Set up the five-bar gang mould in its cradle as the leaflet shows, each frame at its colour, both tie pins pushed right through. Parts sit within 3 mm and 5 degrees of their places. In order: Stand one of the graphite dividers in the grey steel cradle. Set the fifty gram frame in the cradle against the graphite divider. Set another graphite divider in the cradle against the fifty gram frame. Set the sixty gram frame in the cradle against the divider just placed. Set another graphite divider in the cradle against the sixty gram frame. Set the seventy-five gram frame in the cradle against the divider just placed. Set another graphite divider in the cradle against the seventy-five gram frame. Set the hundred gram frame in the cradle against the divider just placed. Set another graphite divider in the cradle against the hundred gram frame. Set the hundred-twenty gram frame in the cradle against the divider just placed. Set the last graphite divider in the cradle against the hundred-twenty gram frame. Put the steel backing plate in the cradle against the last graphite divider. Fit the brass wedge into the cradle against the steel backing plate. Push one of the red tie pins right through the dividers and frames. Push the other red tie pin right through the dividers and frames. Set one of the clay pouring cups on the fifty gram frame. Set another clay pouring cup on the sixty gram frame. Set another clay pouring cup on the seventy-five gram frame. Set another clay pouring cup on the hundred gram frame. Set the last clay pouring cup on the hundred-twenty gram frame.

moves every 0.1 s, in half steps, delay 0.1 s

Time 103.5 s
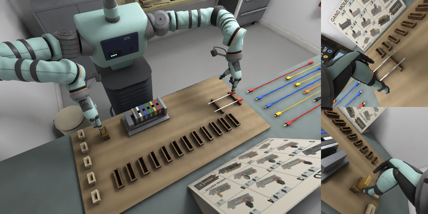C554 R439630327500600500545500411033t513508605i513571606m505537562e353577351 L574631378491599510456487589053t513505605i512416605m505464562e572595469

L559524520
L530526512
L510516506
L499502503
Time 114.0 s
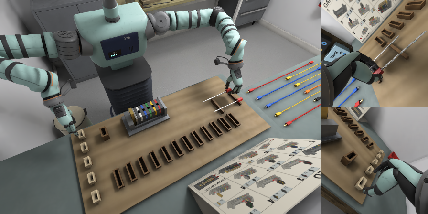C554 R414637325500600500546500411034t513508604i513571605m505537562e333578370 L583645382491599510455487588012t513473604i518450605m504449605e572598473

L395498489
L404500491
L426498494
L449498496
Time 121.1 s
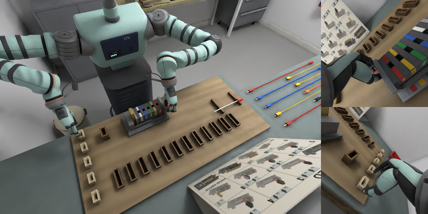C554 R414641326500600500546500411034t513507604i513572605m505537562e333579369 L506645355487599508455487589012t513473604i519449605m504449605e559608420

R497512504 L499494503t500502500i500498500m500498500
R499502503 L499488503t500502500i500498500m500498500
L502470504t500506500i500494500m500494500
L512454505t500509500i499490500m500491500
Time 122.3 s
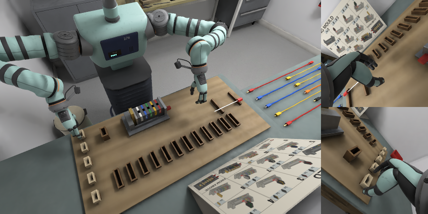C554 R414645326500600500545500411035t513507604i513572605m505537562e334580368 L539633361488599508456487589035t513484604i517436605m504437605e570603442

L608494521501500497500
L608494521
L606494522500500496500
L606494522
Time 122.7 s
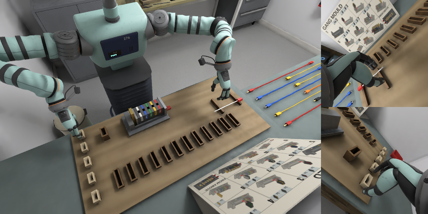C554 R414645326500600500545500411035t513507604i513572605m505537562e334580368 L560632365489599509456487589035t513484604i517436605m504437605e572602454

L606498522501500497500
L604506521
L588528517
L569552513
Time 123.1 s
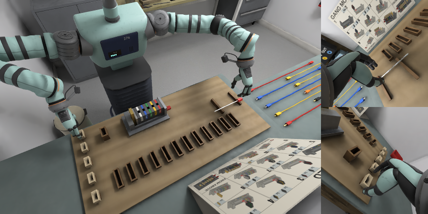C554 R414645326500600500545500411035t513507604i513572605m505537562e334580368 L586632370490599510456487589035t513484604i517436605m504437605e573602458

L537554508
L513542505
L501522502
hold
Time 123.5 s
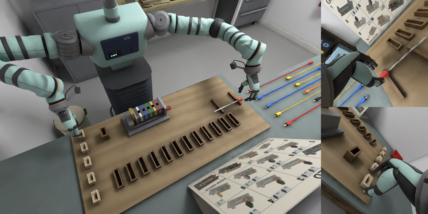C554 R414645326500600500545500411035t513507604i513572605m505537562e334580368 L597643372491599510456487589035t513484604i517436605m504437605e573607459

hold
hold
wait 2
L496496502
hold
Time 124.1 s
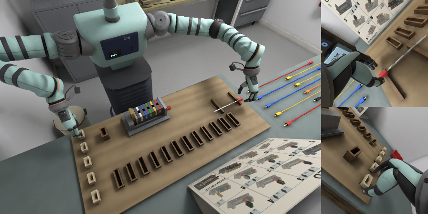C554 R414645326500600500545500411035t513507604i513572605m505537562e334580368 L597644372491599510455487589035t513484604i517436605m504437605e573608459

hold
hold
L496508502t500495500i500505500m500505500
L495520503
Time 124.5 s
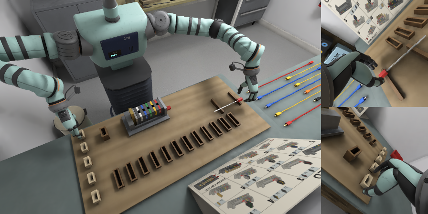C554 R414645326500600500545500411035t513507604i513572605m505537562e334580368 L596644372491599510455487589035t513484604i517437605m504437605e573608459

L495526504i500505500
L497522504t500496500i500505500m500505500
L496512502t500497500i500505500m500505500
Lt500497500i500505500
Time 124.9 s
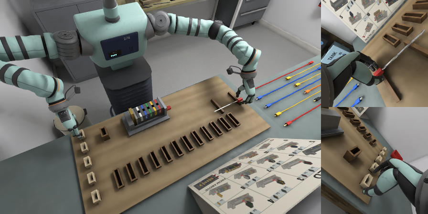C554 R414645326500600500545500411035t513507604i513572605m505537562e334580368 L596650372491599510455487589023t513479604i517443605m504443605e573610460

Lt500496500i500506500m500505500
L499496503i500506500m500505500
Lt500496500i500506500m500505500
Lt500501500i500501500m500505500
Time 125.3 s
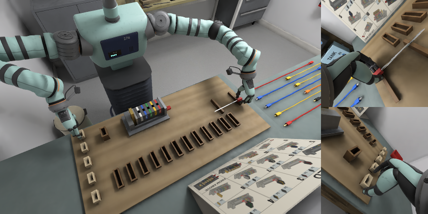C554 R414645326500600500545500411035t513507604i513572605m505537562e334580368 L595650372491599510455487589015t513476605i517449606m504449605e572610460

Lt500497499i500503499m500501500
Lt501490497i500506497m500501498
Lt501483495i500510496m500502498
Lt501483495i499510496m500504498
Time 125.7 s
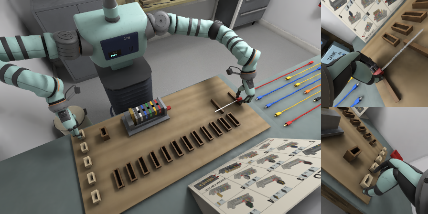C554 R414645326500600500545500411035t513507604i513572605m505537562e334580368 L596650372491599510455487589013t513475604i518451605m504450605e572610460

hold
Lm500505498
Lt502485495
L498494501
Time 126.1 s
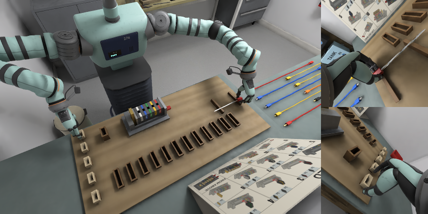C554 R414645326500600500545500411035t513507604i513572605m505537562e334580368 L595650372491599510455487589012t512474604i517451605m503450605e572610460

L495478503
L484464508
L452466517e502486517
L420474528e501484535
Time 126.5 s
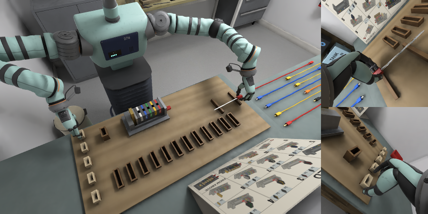C554 R414645326500600500545500411035t513507604i513572605m505537562e334580368 L593646373491599510455487589011t513474604i517451605m503450605e573608461

L403486534
L395494536
L395498536
L395500536
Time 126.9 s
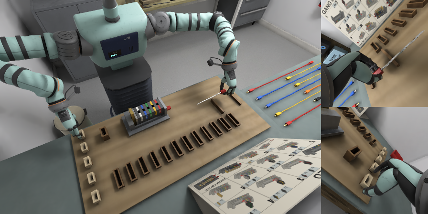C554 R414645326500600500545500411035t513507604i513572605m505537562e334580368 L572644380492599509455488589011t513474604i517451605m503450605e573603470

L397500535
L405500533
L428500526
L451498517
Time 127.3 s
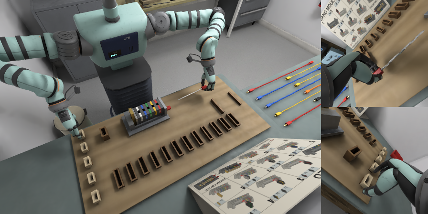C554 R414645326500600500545500411035t513507604i513572605m505537562e334580368 L551644387492599510455488589011t513474604i517451605m503450605e572600473

L474498510
L491498504
hold
hold
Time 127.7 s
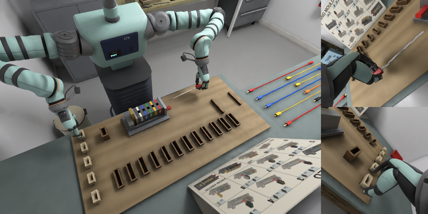C554 R414645326500600500545500411035t513507604i513572605m505537562e334580368 L546644388491599510455487589011t513474604i517451605m503450605e572599473

Lt503485495
Li500509497
hold
Lt501485495
Lm500504499
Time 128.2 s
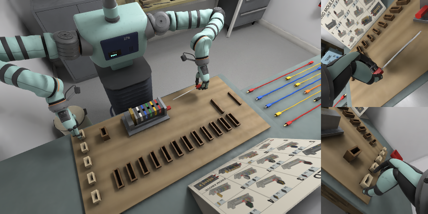C554 R414645326500600500545500411035t513507604i513572605m505537562e334580368 L546644388491599510455487589011t514474604i517450605m503451605e572599472

Lt500485495
hold
hold
hold
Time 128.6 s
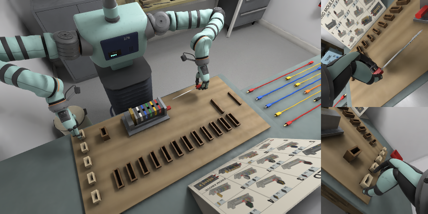C554 R414645326500600500545500411035t513507604i513572605m505537562e334580368 L546644388491599510455487589011t513474604i517450605m503450605e572599472

L484498494499502503500
L471498485497504504500
L464498482497506504500
L463500483499506503500
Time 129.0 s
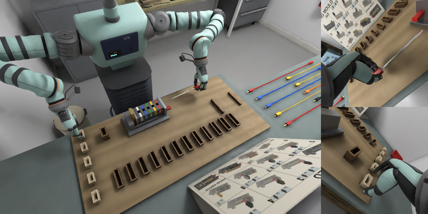C554 R414645326500600500545500411035t513507604i513572605m505537562e334580368 L543645387490599509457487589011t513474604i517450605m503450605e573601470

L463498484499504503500
L469498486
L483498493
hold
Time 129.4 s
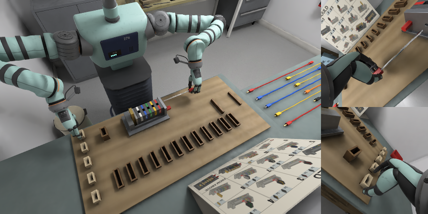C554 R414645326500600500545500411035t513507604i513572605m505537562e334580368 L536645383488599509460487591011t513474604i517450605m503450605e573605462

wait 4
L501498502
hold
hold
L496498502
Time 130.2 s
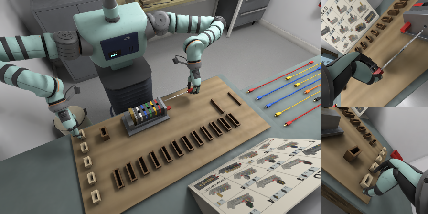C554 R414645326500600500545500411035t513507604i513572605m505537562e334580368 L535645382488599509460487591011t513474604i517450605m503450605e573605462

L493496499500498500500
L493496499
L493496499
L492496497
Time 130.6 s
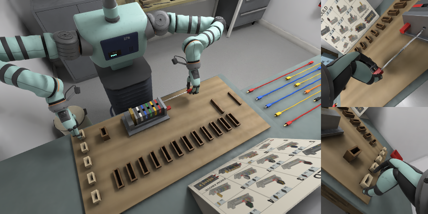C554 R414645326500600500545500411035t513507604i513572605m505537562e334580368 L534645382488599509459487590011t513474604i517450605m503450605e573605460

L490498498
L490498498
L490496498
L493496499
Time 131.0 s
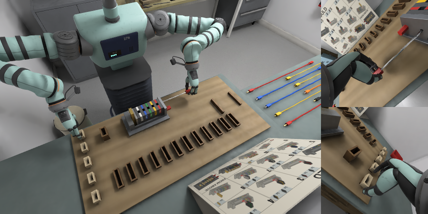C554 R414645326500600500545500411035t513507604i513572605m505537562e334580368 L532645381488599509459487590011t513474604i517450605m503450605e573606458

hold
hold
hold
L489498496
L478498491
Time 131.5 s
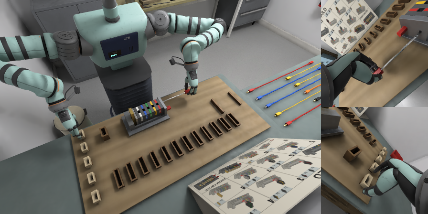C554 R414645326500600500545500411035t513507604i513572605m505537562e334580368 L532645381488599509459487590011t513474604i517450605m503450605e573606457

L471496487
L468496484
L466498485
L466498485
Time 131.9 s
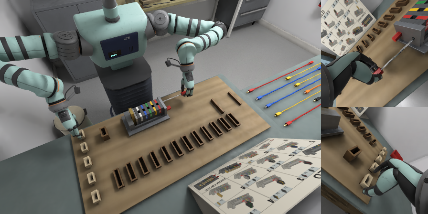C554 R414645326500600500545500411035t513507604i513572605m505537562e334580368 L527645378488599509459487590011t513474604i517450605m503450605e572608450

L466496485498500501500
L466496485
L466496485
L466496485
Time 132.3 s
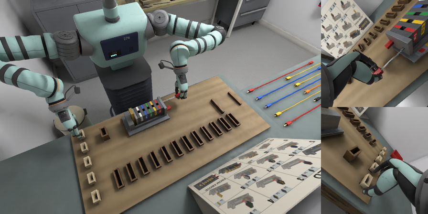C554 R414645326500600500545500411035t513507604i513572605m505537562e334580368 L519645374488599509459487590011t513474604i517450605m503450605e569609442

L466498485
L466498485
L466496485e481510460
L467496487
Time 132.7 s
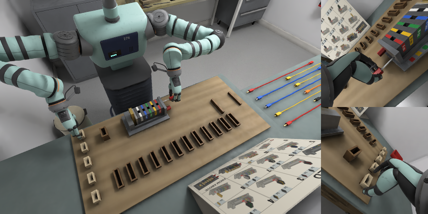C554 R414645326500600500545500411035t513507604i513572605m505537562e334580368 L511645370488599509459487590011t513474604i517450605m503450605e566609433

L467496487
L469496486
L474498488
L481498494
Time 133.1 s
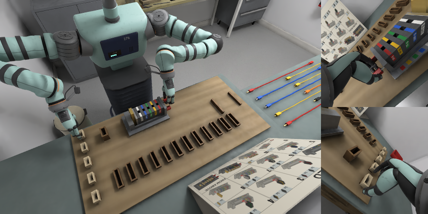C554 R414645326500600500545500411035t513507604i513572605m505537562e334580368 L504645366488599509459487590011t513474604i517450605m503450605e562609425

L490496498
hold
hold
hold
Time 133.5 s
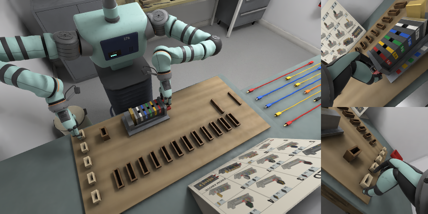C554 R414645326500600500545500411035t513507604i513572605m505537562e334580368 L501645365488599509459487590011t512474604i517450605m503450605e560609422

hold
hold
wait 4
R501508502500498500500t500503500i500498500 Lt502488497i500508498m500504499
R504520503t500508500i500492500 Lt501495499i500503499m500501500
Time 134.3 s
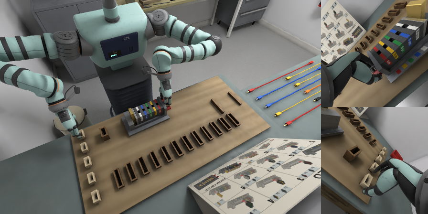C554 R414645326500600500545500411035t513507604i513572605m505537562e334580368 L501645365488599508459487590011t512474604i517450605m503450605e560609422

R504524503499498498500t500512500i500488500 L501494502t500501500i500499500m500499500
R501520502t500512500i500488500 Lt500501500
R501510502t500503500i500497500 L499494503t500502500i500498500m500498500
Rt500507499i501493499m500500498 L499490503t500502500i500498500m500497500
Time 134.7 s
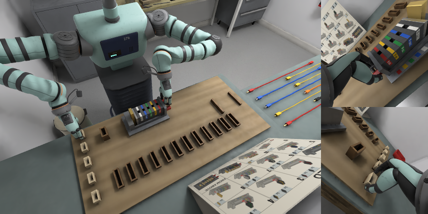C554 R414650326501600500546500411020t513517605i513562606m505537562e335581366 L501645365488599508459487590015t513476604i517448606m503449605e560609422

Rt501511497i502488497m500500497 L502472504t500505500i500494500m500494500
Rt501512497 L510454506t500509500i500488500m500489500
Rt501514497i501486497m500500497 L536444514499500498500t500507500i500490500
Rm500500497 L563440520497498495500e528470549
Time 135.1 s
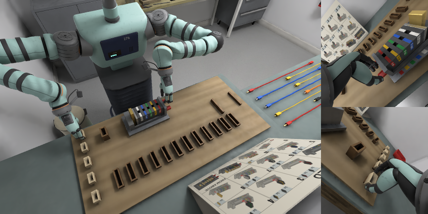C554 R414651326501600500546500411019t513517604i513561605m505537559e335581366 L503638366488599508459488590028t512482604i517440606m503441606e561605423

L586450525496498493500i501498500m501497500
Rm500500497 L596464529494498492500
L599472530494496492500
L600472527495496489500
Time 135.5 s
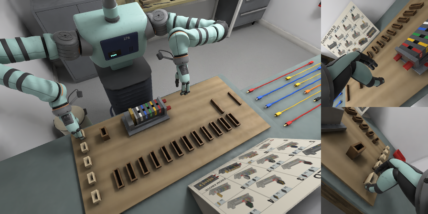C554 R414651326501600500546500411019t513518604i512561605m505537557e335581366 L520629370492600505457492590035t512484604i518437606m503437606e568599438

Rm500500498 L600472527495498489500e518496582
L598472528496498491500e513498581
L595474527
R499494503m500501498 L587474524499498498500
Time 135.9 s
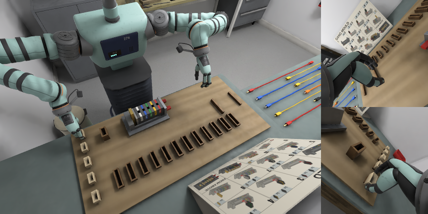C554 R414650326501600500546500411019t513518604i512561605m505537554e335581366 L544623376499600501455499589036t512484604i518437606m504436606e572598457

R499480503 L567480519
R501462502 L545486514
R506438504 L522492509
R517420507
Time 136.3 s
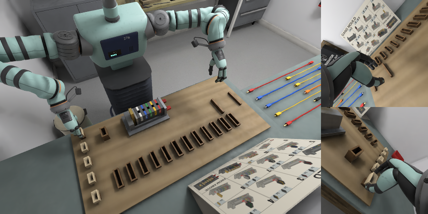C554 R415645326501600500546500411019t513518604i512561605m505538552e334580367 L558620380499600501455499589036t512484604i518437606m504436606e572594468

R540420514
R563432520e545482456
R582450527e568480438
R591464531
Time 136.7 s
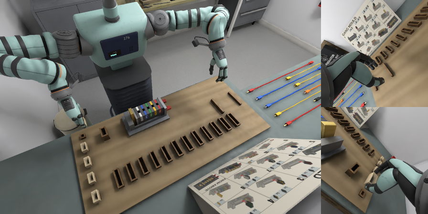C554 R425629329501600500546499411019t513518604i512561605m505538552e338577363 L558620380500600501455499589036t512484604i518437606m504436606e572594468

R594472532
R594474532
R592476533
R592478533
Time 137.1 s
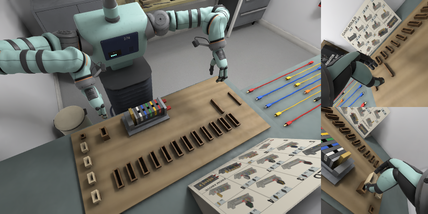C554 R446624336500600500546500411019t513518604i512561605m505538552e358573349 L558620380500600501455499589036t512484604i518437606m504436606e572594468

R594484537
R593490539
R591492540
R591494540
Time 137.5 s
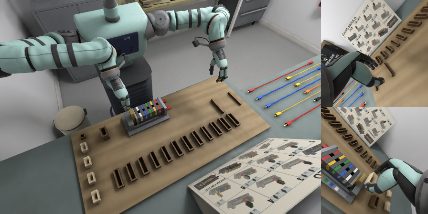C554 R467621344500600500546500411019t513518604i512561605m505538552e382569343 L558620380500600501455499589036t512484604i518437606m504436606e572594468

R591494540
R588498539
R578510537
R564522531
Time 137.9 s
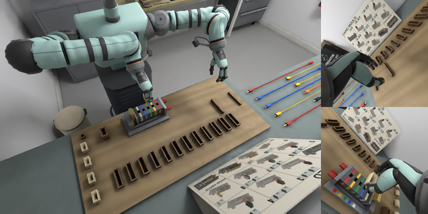C554 R487621353500600500546500411019t513518604i512561605m505538552e405566344 L558620380500600501455499589036t512484604i518437606m504436606e572594468

R537530517
R511530504
R497518499502500499500
R496504500
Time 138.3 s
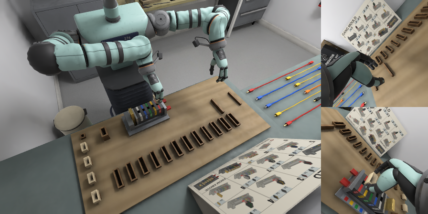C554 R495628356500600500546500411019t513518604i512561605m505538552e416569345 L558620380500600501455499589036t512484604i518437606m504436606e572594468

hold
hold
hold
hold
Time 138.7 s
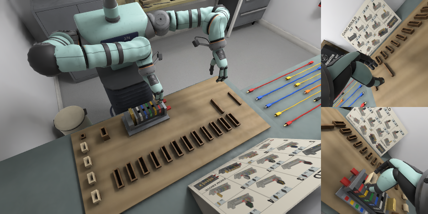C554 R495628356500600500546500411019t513518604i512561605m505538552e417570345 L558620380500600501455499589036t512484604i518437606m504436606e572594469

R496496500 L496496500
hold
L496496500
hold
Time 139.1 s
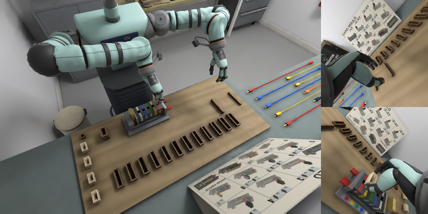C554 R495628356500600500546500411019t513518604i512561605m505538552e416570345 L558620380500600501455499589036t512484604i518437606m504436606e572594468

hold
R499502503
R500508504
R499510503
R498512501
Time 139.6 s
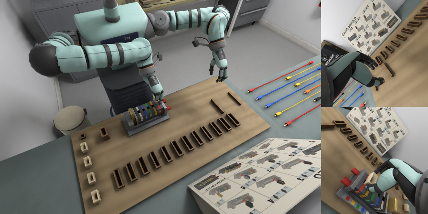C554 R495630356500600500546500411019t513518604i512561605m505538552e417571345 L558620380500600501455499589036t512484604i518437606m504436606e572594468

R496512502
R496510502
R498508501t499513497i502486497
R498506501
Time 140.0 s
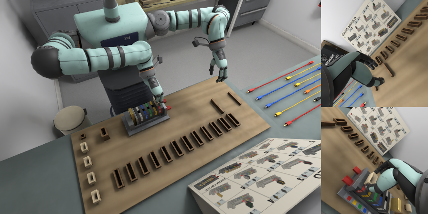C554 R495633356500600500546500411019t513518604i512561605m505538552e418572344 L558620379500600501455499589036t512484604i518437606m504436606e572594468

R498504501
R496502502
R496500502
Rt502513498
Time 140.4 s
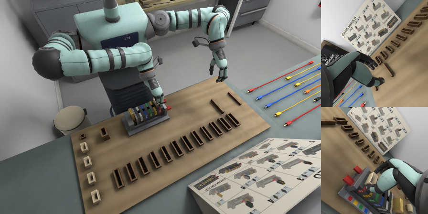C554 R495634356500600500546500411019t511518604i513561605m505538552e418573344 L558620379500600501455499589036t512484604i518437606m504436606e572594468

hold
hold
Rt501507499i501493499
Rt499500500i500501500
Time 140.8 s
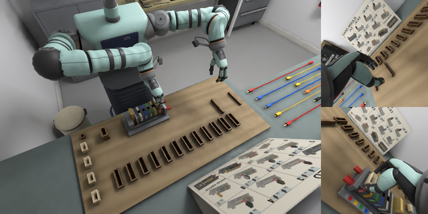C554 R495634356500600500546500411019t512518605i513561605m505538552e418573344 L558620379500600501455499589036t512484604i518437606m504436606e572594468

R498494501t499499500
Rt500499500i500502500
R496494502t500498500i500502500
R496488502t500497500i500503500
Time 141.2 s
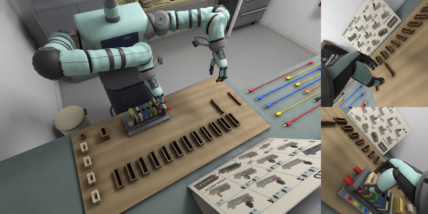C554 R495634356500600500546500411022t511516605i513563605m505538552e418573344 L558620379500600501455499589036t512484604i518437606m504436606e572594468

R496470502t500492500i500508500m500499504
R492454497t501492500m500498506
R467452483498500501500m500499507
R439458465m500499506
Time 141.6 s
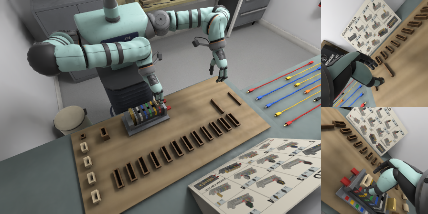C554 R494627355500600500546500411032t512509605i513571605m505536556e416570345 L558620380499600501455499589036t512484604i518437606m504436606e572594468

R416478452t501498500m500500504
R407498447m500500503
R407508445
R407508445
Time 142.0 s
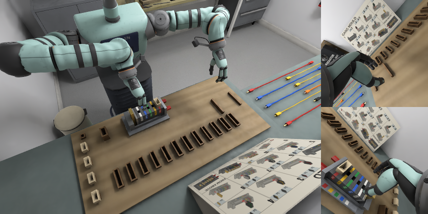C554 R476624345500600500546499411034t513507605i513572605m505536562e397568342 L558620379500600501455499589036t512484604i518437606m504436606e572594468

R407508447
R407510447
R407510445
R405508446500502500500
